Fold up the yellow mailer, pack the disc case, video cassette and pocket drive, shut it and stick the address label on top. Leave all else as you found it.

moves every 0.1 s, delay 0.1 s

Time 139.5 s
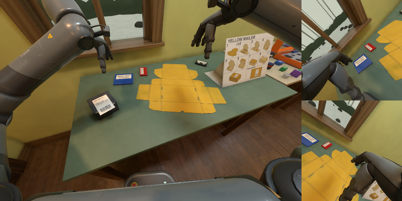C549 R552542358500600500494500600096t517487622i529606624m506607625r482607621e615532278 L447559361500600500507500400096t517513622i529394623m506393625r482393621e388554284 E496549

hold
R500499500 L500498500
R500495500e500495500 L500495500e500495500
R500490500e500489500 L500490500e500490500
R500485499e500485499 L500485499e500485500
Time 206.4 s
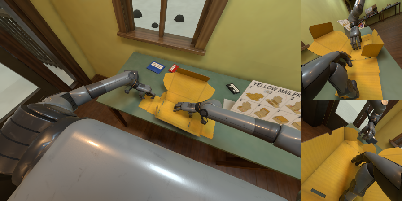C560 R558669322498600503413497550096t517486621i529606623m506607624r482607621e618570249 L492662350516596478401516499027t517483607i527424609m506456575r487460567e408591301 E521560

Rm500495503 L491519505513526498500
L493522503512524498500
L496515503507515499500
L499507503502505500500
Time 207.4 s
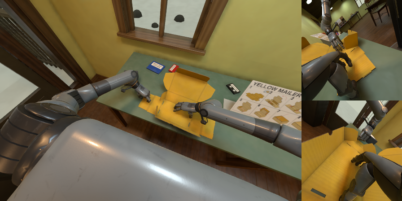C560 R558669322498600503413497549096t517486621i529606623m506607625r482607621e618570249 L487670352512599494411514544027t517483607i527424609m506456575r487460567e413592305 E521560

hold
R501518497
hold
Rt497506501
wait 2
Rm500495501
hold
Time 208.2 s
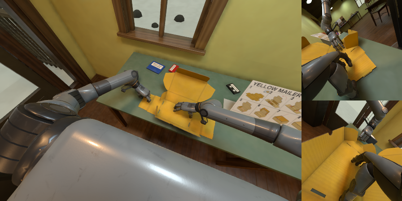C560 R558669322498600503413497549096t517486621i529606623m506607625r482607621e617570249 L487670352512599494411514544027t517483607i527424609m506456575r487460567e413593305 E521560

hold
Rm500495502
hold
Rm500495503
hold
L500502503
L499502503
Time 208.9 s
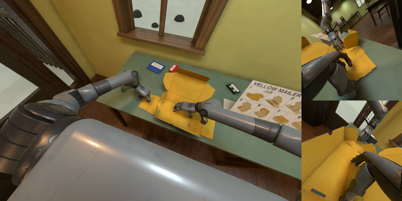C560 R558669322498600503413497549096t517486621i529606623m506607624r482607621e617570249 L487670352512599494411514544027t517483607i527424609m506456575r487460567e413593305 E521560

L498502503
L497502502499499500500
L498503502
L500505503
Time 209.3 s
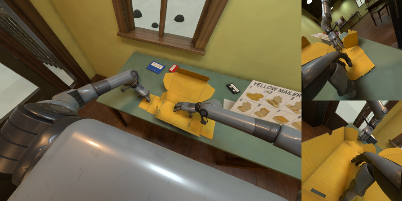C560 R558669322498600503413497549096t517486621i529606623m506607624r482607621e617570249 L486670352512599494411514543027t517483607i527424609m506456575r487460567e413592305 E521560

L501506503
L501506502
L501507502
L501507502
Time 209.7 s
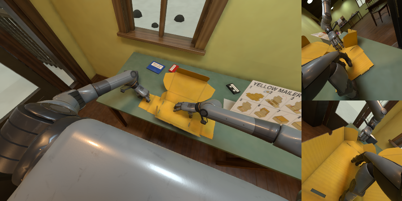C560 R558669322498600503413497549096t517486621i529606623m506607624r482607621e617570249 L486672352513599494411514543027t517483607i527424609m506456575r487460567e413593304 E521560

L501502502
hold
hold
hold
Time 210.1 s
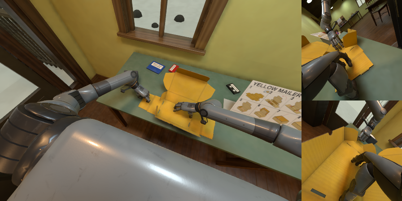C560 R558669322498600503413497550096t517486621i529606623m506607624r482607621e617570249 L486672352512599494411514543027t517483607i527424609m506456575r487460567e413593304 E521560

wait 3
Lt500501501
hold
Rm500495503
hold
L502502502
L504503501
Rm500495502 L506503500
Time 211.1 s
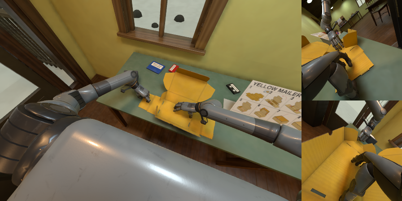C560 R558669322498600503413496549096t517486621i529606623m506607625r482607621e617570249 L486672352512599494411514543027t517484608i527424609m506456575r487460567e413593305 E521560

L507503499
L506503500
L501502503t499499500
L500503503
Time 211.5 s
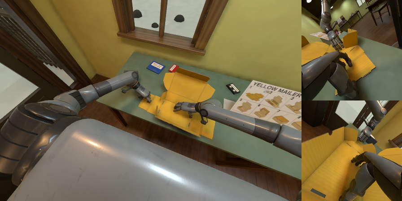C560 R558669322498600503413496550096t517486621i529606623m506607625r482607621e618570249 L488672351512599494411513543028t518485608i527424609m506456575r487460567e414593304 E521560

hold
hold
Rm500495501
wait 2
L504503501
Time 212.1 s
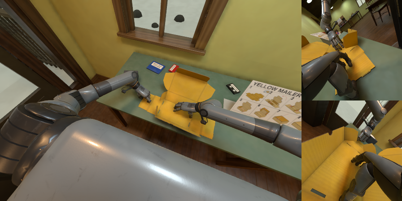C560 R558669322498600503413497550096t517486621i529606623m506607624r482607621e618570249 L488672352512599494411514543027t517484608i527424609m506456575r487460567e414593304 E521560

L508503499
L510502498
Rm500495503 L509500498t500498499
Rt498507501 L508496499
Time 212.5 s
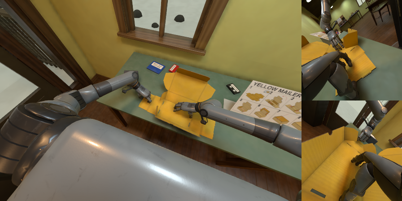C560 R558669322498600503413497550096t517486621i529606623m506607624r482607621e618570249 L489672351512599495411513543029t517486609i527424609m506456575r487460567e414593304 E521560

L508493499t500495498
L509490498t500495497
R502518497 L510488497t499494497
Rt498507502 L512487496499501499500t499493496
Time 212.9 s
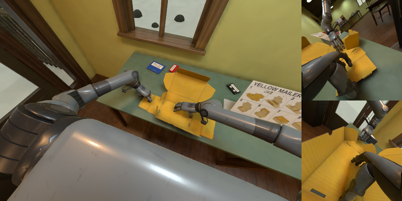C560 R558669321498600503413497549096t517486621i529606623m506607624r482607621e618570248 L489669351512599495410513543030t518487609i527424609m506456575r487460567e413592304 E521560

Rm500496503 L514487495
L517488494t499493496
L520489492t499493497
Rt498508501 L522492491
